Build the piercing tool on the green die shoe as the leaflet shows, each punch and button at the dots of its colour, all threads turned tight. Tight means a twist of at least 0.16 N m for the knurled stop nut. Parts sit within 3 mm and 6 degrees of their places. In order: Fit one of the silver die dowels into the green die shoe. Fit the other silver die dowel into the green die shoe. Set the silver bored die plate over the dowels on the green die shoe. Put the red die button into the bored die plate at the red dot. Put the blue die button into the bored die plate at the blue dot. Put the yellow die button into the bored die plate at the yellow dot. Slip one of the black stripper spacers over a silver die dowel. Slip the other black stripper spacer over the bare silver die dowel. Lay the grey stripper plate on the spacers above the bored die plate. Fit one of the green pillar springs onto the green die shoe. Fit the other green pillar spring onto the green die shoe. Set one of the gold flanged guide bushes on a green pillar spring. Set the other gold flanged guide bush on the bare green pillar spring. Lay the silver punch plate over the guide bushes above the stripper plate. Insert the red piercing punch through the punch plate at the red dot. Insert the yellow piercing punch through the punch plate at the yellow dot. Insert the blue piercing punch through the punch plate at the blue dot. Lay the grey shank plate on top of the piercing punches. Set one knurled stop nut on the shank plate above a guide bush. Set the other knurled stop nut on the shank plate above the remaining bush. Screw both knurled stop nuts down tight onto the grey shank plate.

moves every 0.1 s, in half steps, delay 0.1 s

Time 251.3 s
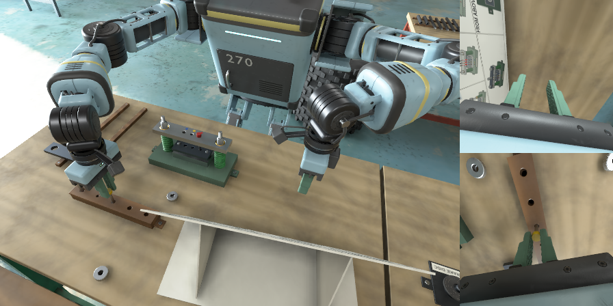C545 R426635349499600501464500407015e419576425 L548625348501600500535499593038e621560373

R507424504e496456504
R519410515e489448511
R543424539e473456524
R567450563
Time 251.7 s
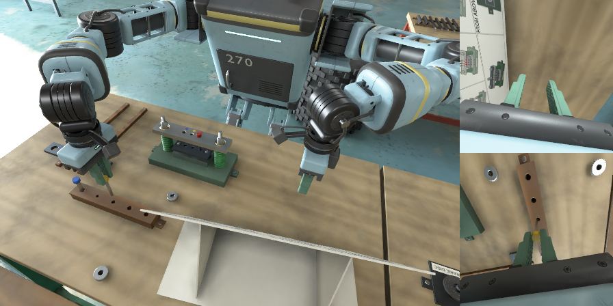C545 R431619353499600500464500407015e416567428 L548625348501600500535499593038e621560373

R579462574
R582466574
R583470575e483478520
R583472575e490474516
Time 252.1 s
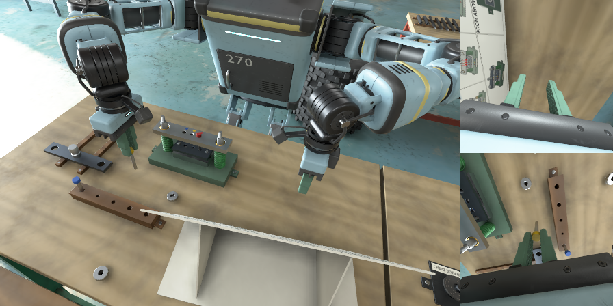C545 R446612366499600500464500407015e410563434 L548625348501600500536499593038e621560373

R584472577
R584472577
R583478575
R576480568e513480493 Le499500501
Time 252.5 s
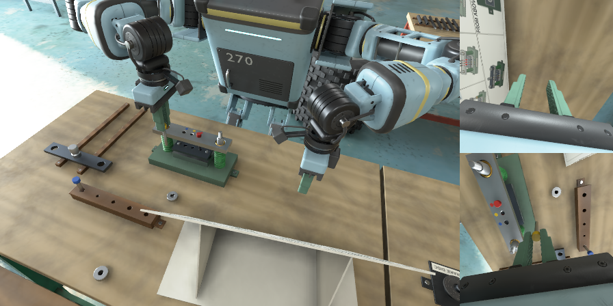C545 R464606382499600500464499407015e410558435 L548625348501600500535499593038e620560373

R556496549e513484493
R533512529e508502491
R516510513e504502496
Re503502497
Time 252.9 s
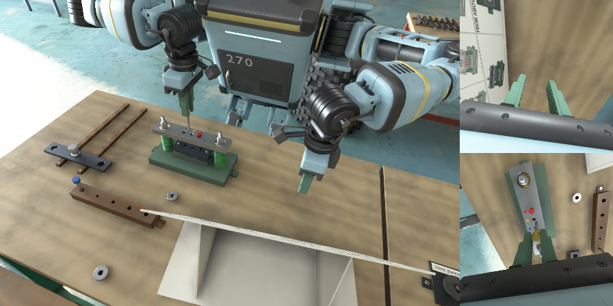C545 R475606391499600500464500407015e412557434 L548625348501600500536500593038e621560373

R500502500
hold
R500500500
R501502499503500500500
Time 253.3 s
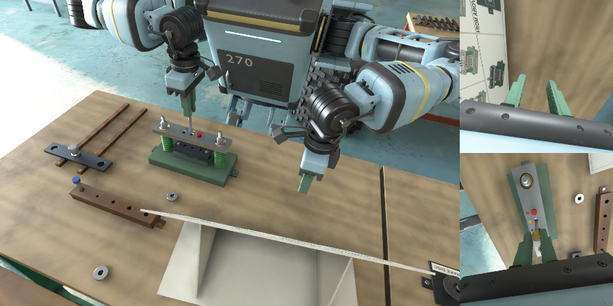C545 R475606391499600500464500407015e412557434 L548625348501600500535500593038e621560373

R503506500
R501510501
R501512501
R500514500
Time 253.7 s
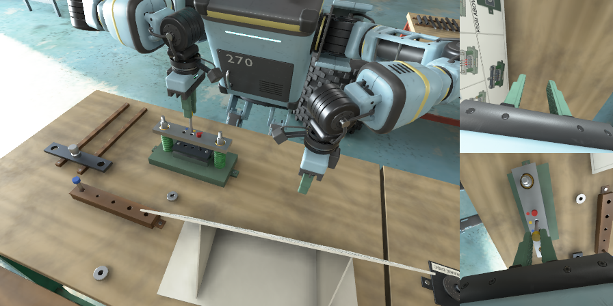C545 R475608391499600502464501407015e412558433 L548625348501600500535499593038e621560373

R500516500
R500526500
R500538500
R500546500
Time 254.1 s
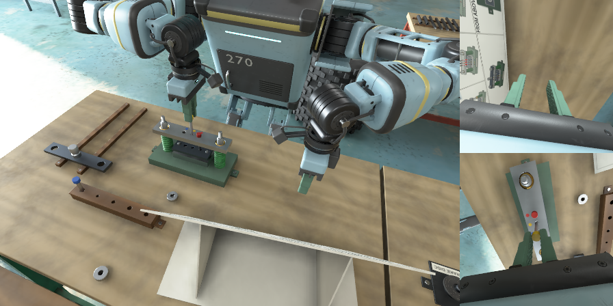C545 R475614391499600501464501407015e412561433 L548625348501600500535499593038e621560373

R500546500e500516497
R501536501
R501526501
R500520500501500499500
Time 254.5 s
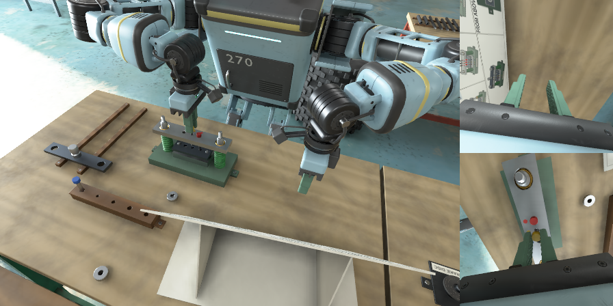C545 R475621391499600501464501407015e412565432 L548625348501600500535499593038e621560373

R500516500
R501510501
hold
hold
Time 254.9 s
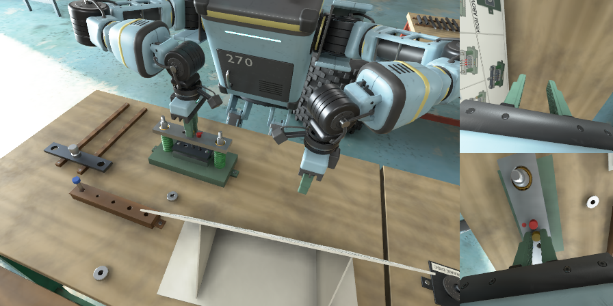C545 R475624391499600502463501407015e411566432 L548625348501600500535499593038e621560373

R501500501500500500512
hold
R500500500
hold
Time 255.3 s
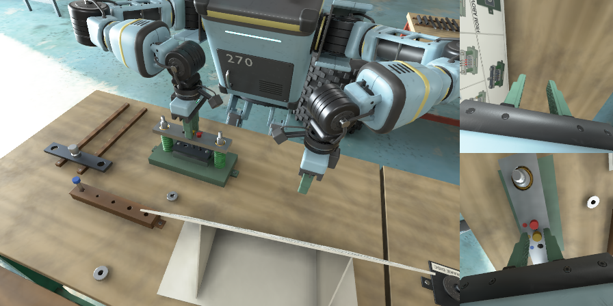C545 R475624391499600502464501407027e411566432 L548625348501600500535499593038e621560373

R494490497
R487470493
R464464482500500500507
R430478466
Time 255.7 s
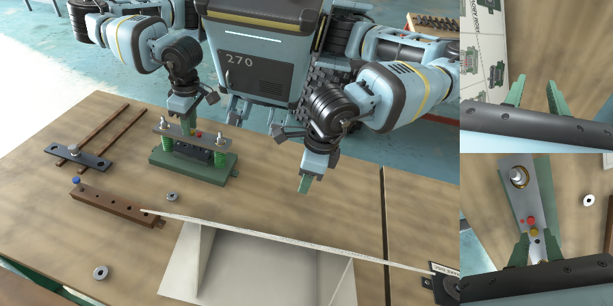C545 R470619388499600502464501407034e410564434 L549625348501600500536500593038e621560373

R405494452499500501500
R395500448
R395504448e478502526
R395506448497500500500
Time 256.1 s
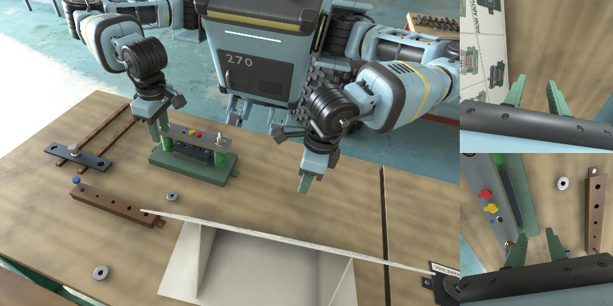C545 R450619379499600502464501407034e404566440 L548625348501600500535500593038e621560373

R395510448
R396516449
R395520448
R397524448
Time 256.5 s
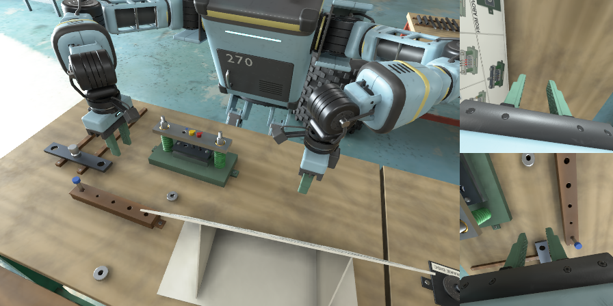C545 R427622369500600501464501407034e403569441 L548625348501600500535500593038e621560373

R400528450e515512479
R403528450e524510470
R419530460
R450532474
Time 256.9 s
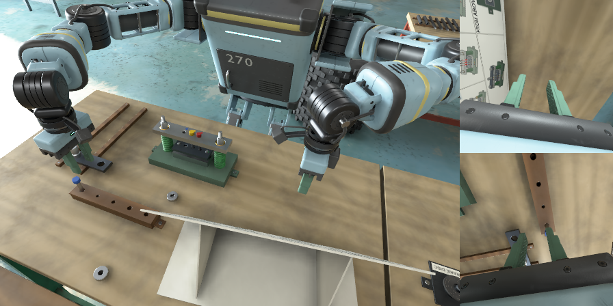C545 R405629359500600501463501407034e407572436 L548625348501600500535499593038e621560373

R476526485
hold
hold
hold
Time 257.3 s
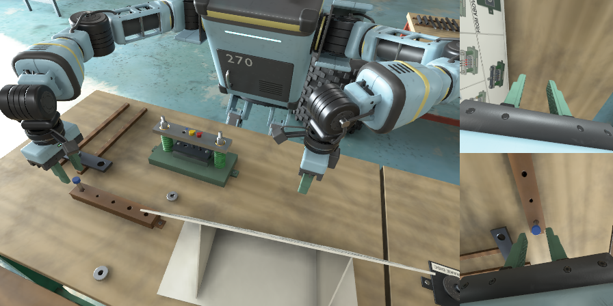C545 R403631358500600500464500407034e409574434 L548625348501600500536500593038e621560373

hold
hold
R500512500
R500524500
R500530500
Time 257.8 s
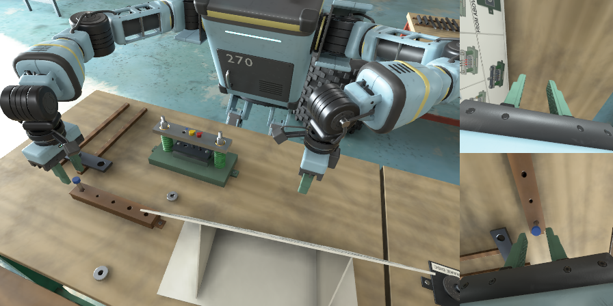C545 R403634358499600500464500407034e409575434 L548625348501600500535499593038e621560373

R501524499
R501514501
hold
hold
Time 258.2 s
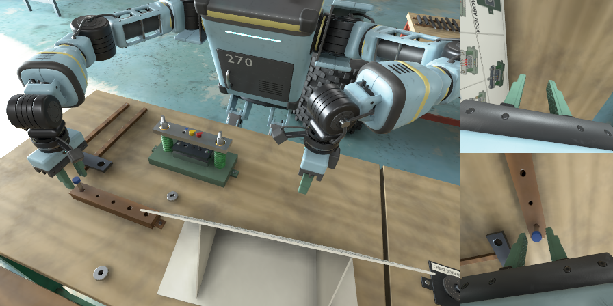C545 R403637358499600500464500407034e409577434 L548625348501600500535499593038e621560373

hold
R500502500500498500476
hold
R500500500
hold
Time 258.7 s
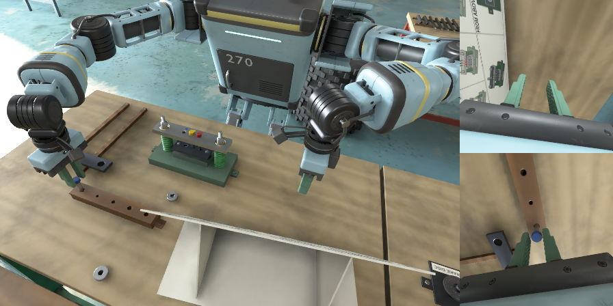C545 R403637358499600500464500407017e409577434 L548625348501600500535499593038e621560373

hold
hold
R500488500
R500466500
R503438500
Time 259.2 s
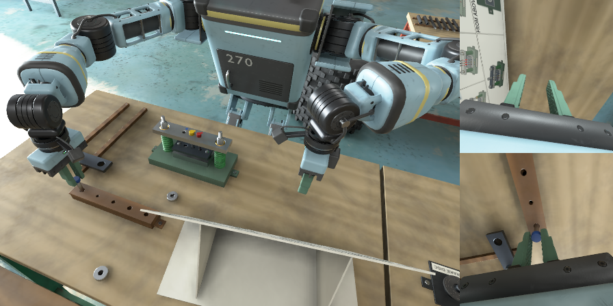C545 R403635358499600500464500407017e408575434 L548625348501600500535499593038e621560373

R506414503e499454504
R527412515501500501500
R561432535
R586454550
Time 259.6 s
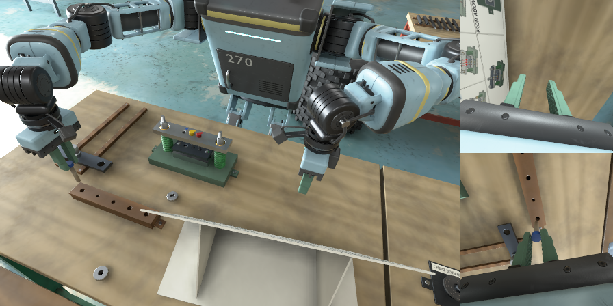C545 R410617361499600500464500407017e406567438 L548625348501600500535499593038e621560373

R593464554
R597468555e485478524
R598472554e490478519
R597474555e496482510
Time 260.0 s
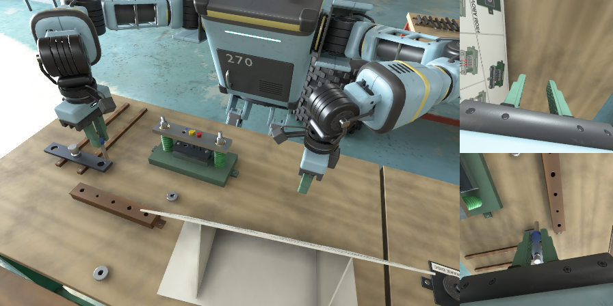C545 R430610372498600500464499407017e402562443 L548625348501600500535499593038e621560373

R600478555e503486500
R600480555e506482494
R600484555
R598486554
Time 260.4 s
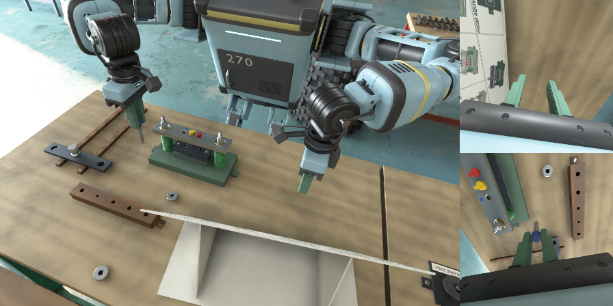C545 R449606382498600500464499407017e404559442 L548625348501600500535499593038e621560373

R597486552
R578496546
R550510529
R526516514e507498493 L500500500
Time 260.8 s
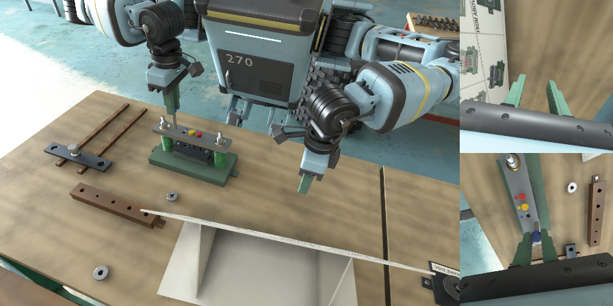C545 R467604392498600500464499407017e408557438 L549625348501600500535499593038e621560373

R510510504
hold
hold
R500502500501500499500
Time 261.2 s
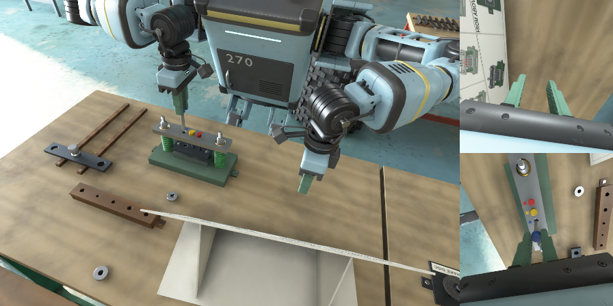C545 R470606393499600500464500407017e408556438 L549625348501600500536500593038e621560373

R500506500
R500510500
R500512500
R500514500
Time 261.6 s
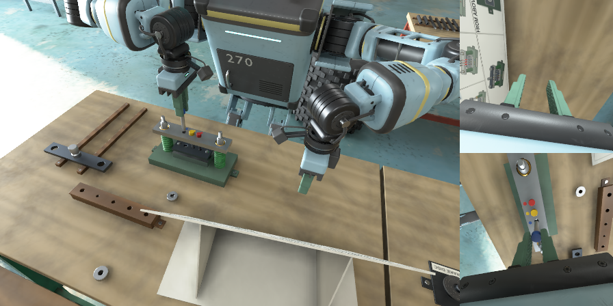C545 R470608393499600501464501407017e408558438 L549625348501600500535499593038e621560373

R500516500
R500526500
R501538501
R501546501
